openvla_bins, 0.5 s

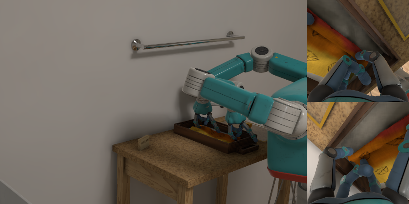R 215 101 2088, 2 86 52, -76 35 -55, 23, tips 0 -21 122, 98 0 107, 0 15 123, 17 0 79. L 345 143 1946, 14 91 40, 74 -36 57, 0, tips 0 2 120, -17 0 79, 0 -10 123, -97 0 107. Base. Camera 672, 3 -96 -27

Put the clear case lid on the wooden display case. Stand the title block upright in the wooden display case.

128 128 128 128 128 128 49 128 127 128 128 128 128 128 128 128 128 128 128 128 128 128 128 128 128 42 128 137 128 128 128 128 128 128 128 128 128 128 128 128 128
